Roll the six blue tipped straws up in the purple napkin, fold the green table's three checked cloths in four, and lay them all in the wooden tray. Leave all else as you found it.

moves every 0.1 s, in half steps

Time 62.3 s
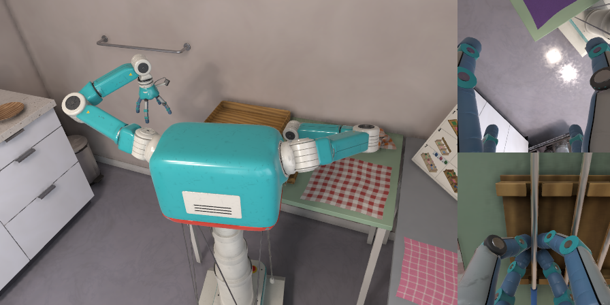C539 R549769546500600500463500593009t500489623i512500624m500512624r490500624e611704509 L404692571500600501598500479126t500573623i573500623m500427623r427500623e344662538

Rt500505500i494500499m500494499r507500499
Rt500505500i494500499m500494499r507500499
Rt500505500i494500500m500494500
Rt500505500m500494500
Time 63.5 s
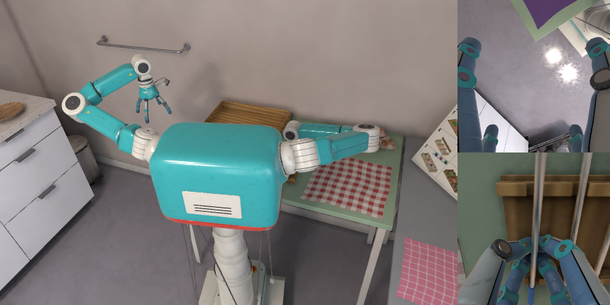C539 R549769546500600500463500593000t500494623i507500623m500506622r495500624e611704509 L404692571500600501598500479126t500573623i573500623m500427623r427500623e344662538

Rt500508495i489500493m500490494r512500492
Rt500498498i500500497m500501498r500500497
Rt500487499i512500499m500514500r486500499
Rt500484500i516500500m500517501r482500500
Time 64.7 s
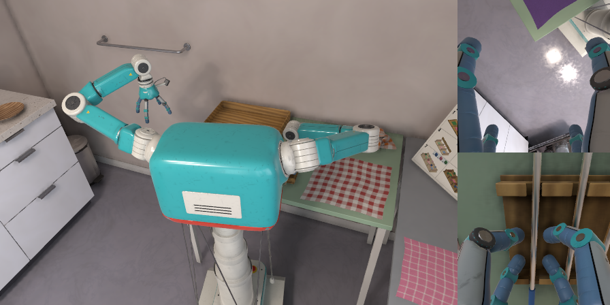C539 R549769546500600500463500593032t500478623i523500623m500523623r477500623e611704509 L404692571500600501598500479126t500573623i573500623m500427623r427500623e344662538

R502480501
R504464505
R502460507
R502462507
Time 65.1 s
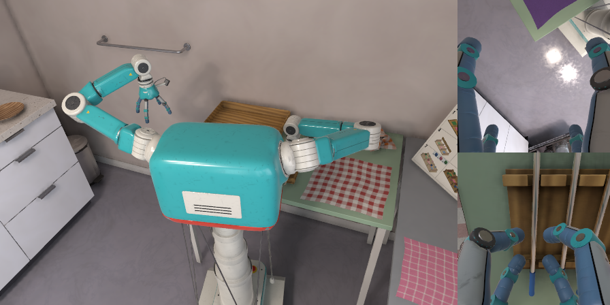C539 R550762547500600500463500593032t500478623i523500623m500523623r478500623e611701509 L404692571500600501598500479126t500573623i573500623m500427623r427500623e344662538

R503476502
R500490500
hold
hold
Rt500499500r499500500
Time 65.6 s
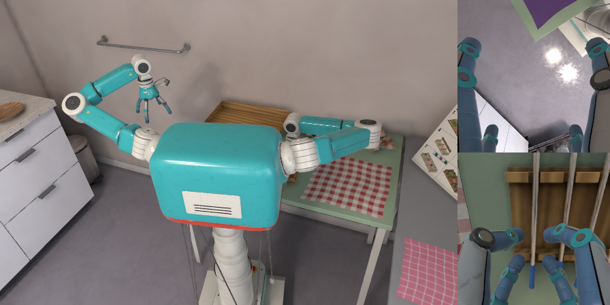C539 R550760548500600500463500593032t500478623i523500623m500523623r478500623e611699510 L404692571500600501598500479126t500573623i573500623m500427623r427500623e344662538

Rt500493503i511500504m500507503r490500503
Rt500476505i534500504m500523505r467500504
Rt500464503i555500496m500539502r445500496
Rt500461497i558500484m500541497r441500484
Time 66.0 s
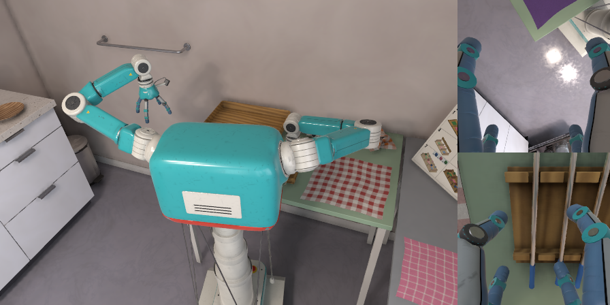C539 R550760548500600500463500593075t500455628i553500628m500544628r448500628e611699510 L404692571500600501598500479126t500573623i573500623m500427623r427500623e344662538

Rt500473495i536500486m500529495r458500483
Rt500485496
Ri510500493r490500492
hold
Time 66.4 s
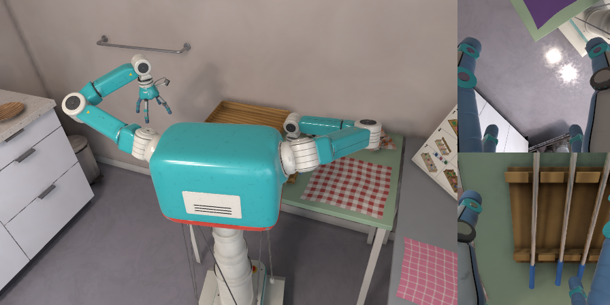C539 R550760548500600500463500593126t500427623i590500613m500572623r406500611e611699510 L404692571500600501598500479126t500573623i573500623m500427623r427500623e344662538

Rt500505501i506500495m500497500
R501498498500498500500t500513500m500488500
R501498498500494500500t500512500
R500498500500492500500t500509499m500490499
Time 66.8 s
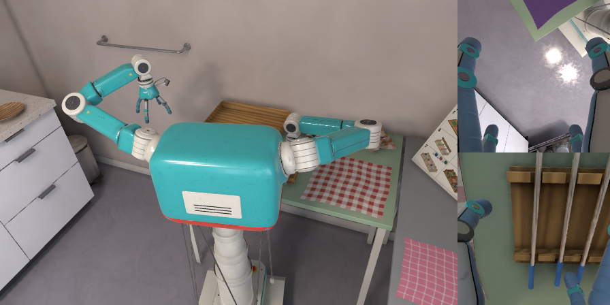C539 R550760548500600500461500592108t500439624i596500609m500561624r404500608e612699509 L404692571500600501598500479126t500573623i573500623m500427623r427500623e344662538

R500498500500490500500t500506499m500490499
R498498499500488500500t500505500m500489500
R500498497500488500500t500505500m500488500
R500498497500486500500t500506500m500488500
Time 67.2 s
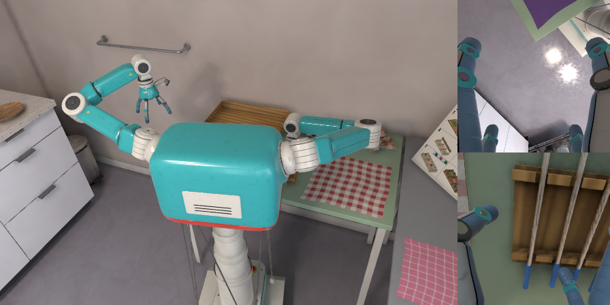C539 R550760548500600500453500588088t500446623i596500608m500548623r404500608e611699510 L404692571500600501598500479126t500573623i573500623m500427623r427500623e344662538

R500498500500486500500t500508500m500488500
R500498500500486500500t500508500m500488500
R498498499500486500500t500508500m500488500
R500498497500488500500t500507500m500488500
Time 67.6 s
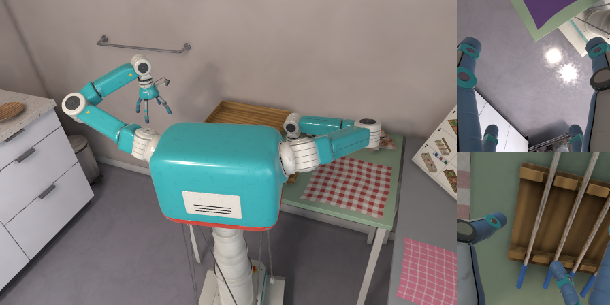C539 R550760548500600500443500582064t500456623i596500608m500534623r404500608e611699510 L404692571500600501598500479126t500573623i573500623m500427623r427500623e344662538

R500498497500488500500t500511500m500488500
R500498500500486500500t500512500m500488500
R500498500500486500500t500512500m500488500
R500498500500486500500t500512500m500494500
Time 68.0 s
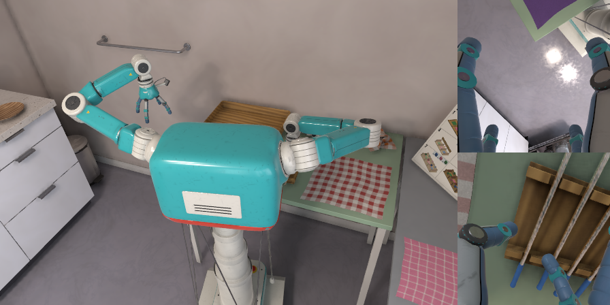C539 R550761548500600500435500576037t500470623i596500608m500520624r404500608e611698510 L404692571500600501598500479126t500573623i573500623m500427623r427500623e344662538

R500498497502486501500t500512500m500495500
R500498497502486501500t500504500m500496499
R501498498501488498500t500503498i498500502m500491496r501500501
R500498500501488498500t500503500i501500500m500499500r500500501
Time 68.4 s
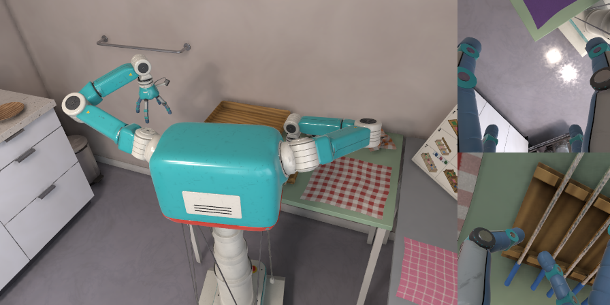C539 R550761548500600501428500569022t500478622i596500609m500514622r404500608e612698510 L404692570500600501598500479126t500573623i573500623m500427623r427500623e344662538

R500498500500486500500t500505499i499500501m500496499
R500498500500486500500t500507498i496500503m500493497r503500503
R500498500500486500500t500499500i500500499m500502500r501500500
R498498499500486500500t500500501m500505502r499500499
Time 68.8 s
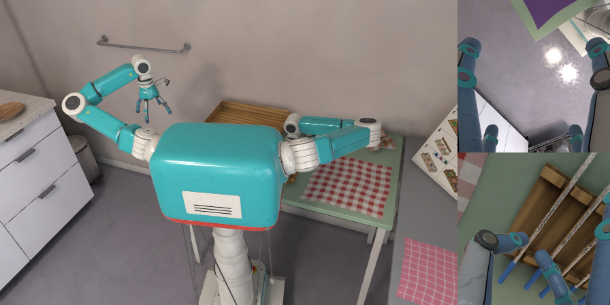C539 R550761548500600501421500561016t500482622i591500613m500512621r406500610e612698510 L404692571500600501598500479126t500573623i573500623m500427623r427500623e344662538

R500498497500488500500i504500497r498500498
R501498498500488500500t500501501
R501500498500486500500i503500497
R500500500500486500500i502500498m500501500
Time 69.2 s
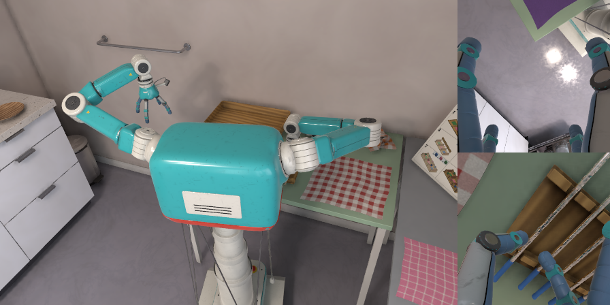C539 R550761548500600501415500552020t500483623i595500610m500516623r404500608e612698510 L404692571500600501598500479126t500573623i573500623m500427623r427500623e344662538

R498498499500486500500i502500498
R498498499500488500500
R500498497500490500500
R501498498500492500500
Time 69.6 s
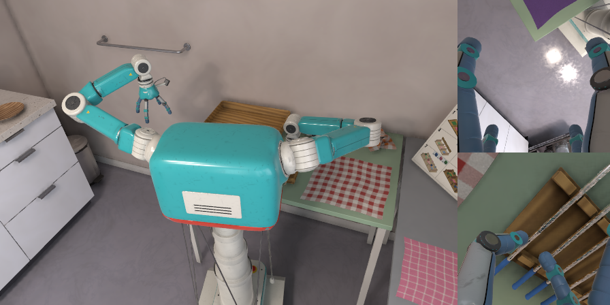C539 R550761548500600500411500545021t500483623i596500608m500517623r404500608e611697510 L404692571500600501598500479126t500573623i573500623m500427623r427500623e344662538

R500498500500494500500
hold
hold
hold
R500504497
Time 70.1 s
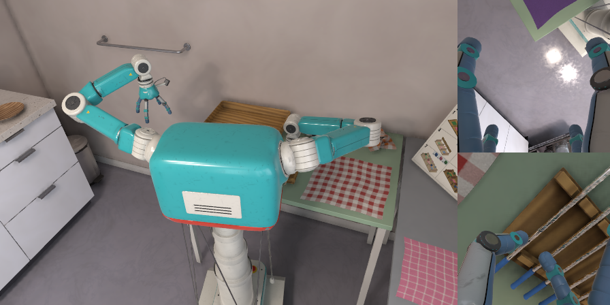C539 R550761548500600500410500543021t500483623i596500608m500517623r404500608e611697510 L404692571500600501598500479126t500573623i573500623m500427623r427500623e344662538

R500512497
R500518497
R498522499500498500500
R500520500
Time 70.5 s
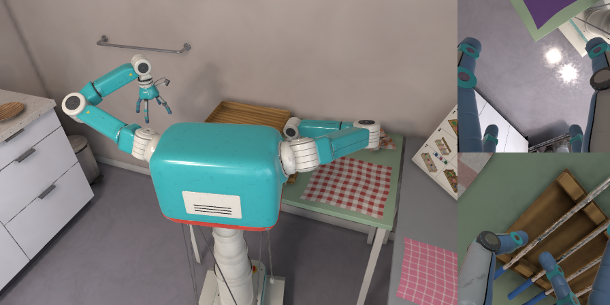C539 R550766548500600500409500542021t500483623i596500608m500517623r404500608e611700510 L404692571500600501598500479126t500573623i573500623m500427623r427500623e344662538

R501514498
R500508497
hold
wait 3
Rt500504500m500496500
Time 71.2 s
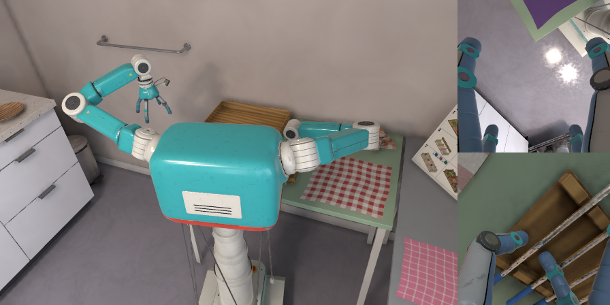C539 R550768548500600500409500543021t500483623i596500608m500517623r404500608e611701510 L404692571500600501598500479126t500573623i573500623m500427623r427500623e344662538

Rt500505500m500495500
Rt500505500m500495500
Rt500505500m500495500
Rt500505500m500495500
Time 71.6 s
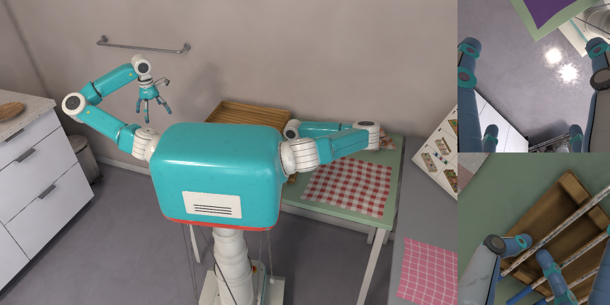C539 R550768548500600500409500543010t500489623i596500608m500512623r404500608e611701510 L404692571500600501598500479126t500573623i573500623m500427623r427500623e344662538

Rt500505500m500495500
Rt500505500m500494500
Rt500502499m500498499
Rt500504497i498500502m500493495r502500502
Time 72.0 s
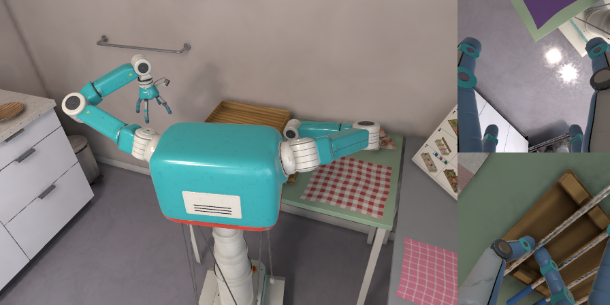C539 R550768548500600500409500543003t500492624i596500608m500509625r404500608e611701510 L404692570500600501598500479126t500573623i573500623m500427623r427500623e344662538

Rt500507495i495500504m500489492r505500504
Ri495500504m500489494r505500504
Ri495500504m500491496r505500504
Rt500508496i495500504m500492496r505500504
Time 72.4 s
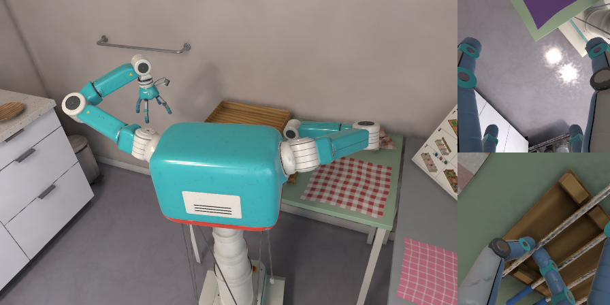C539 R550768548500600500409500543001t500492623i592500612m500507622r408500612e611701510 L404692571500600501598500479126t500573623i573500623m500427623r427500623e344662538

Ri495500504r505500504
Ri494500504r506500504
R500496500
R500492500i494500504
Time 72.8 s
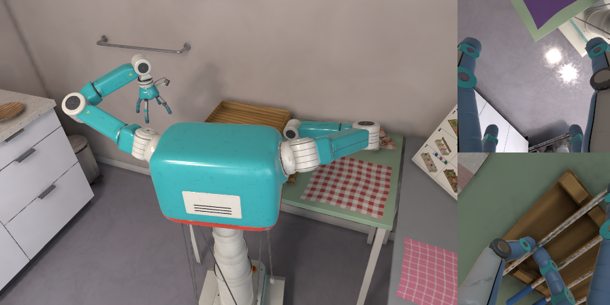C539 R550768548500600500409500542001t500493623i588500615m500508623r411500614e611701510 L404692570500600501598500479126t500573623i573500623m500427623r427500623e344662538

R500488500t500507496i494500504r506500504
R498484499
R496480499i494500503r506500503
R494476501i495500503r506500503
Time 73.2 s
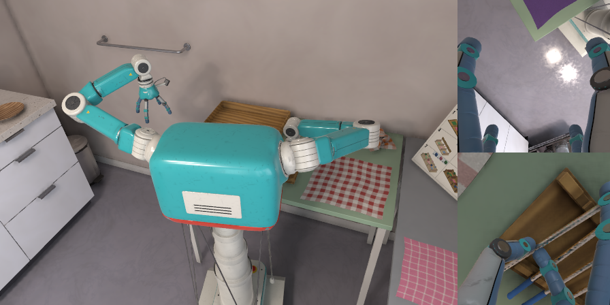C539 R549765548500600500409500542001t500493623i582500619m500508623r417500618e611700510 L404692570500600501598500479126t500573623i573500623m500427623r427500623e344662538

R493474502i495500502r506500503
R493472502
R492472501i497500501r504500502
R493476502i497500501
